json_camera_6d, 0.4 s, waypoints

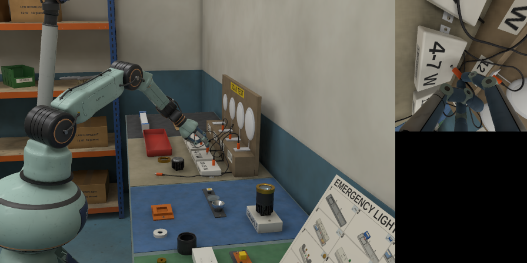R 38 63 1978, 71 68 20, 71 -68 -20, 15, tips 0 28 102, 9 4 145, -8 4 145. Base. Camera 673, 0 -96 -27
{"arm": {"position": [0.038, 0.063, 1.978], "rotation": [-0.003, -0.283, 0.959, 0.707, -0.678, -0.198], "gripper": 0.015, "thumb": [0.000, 0.028, 0.102], "index": [0.009, 0.004, 0.145], "middle": [-0.008, 0.004, 0.145]}, "base": [0.000, 0.000, 0.000]}

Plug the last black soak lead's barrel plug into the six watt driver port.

{"arm": {"position": [0.034, 0.069, 1.981], "rotation": [-0.003, -0.283, 0.959, 0.707, -0.679, -0.198], "gripper": 0.000, "thumb": [0.000, 0.028, 0.102], "index": [0.000, 0.003, 0.141], "middle": [0.001, 0.002, 0.140]}, "base": [0.000, 0.000, 0.000]}
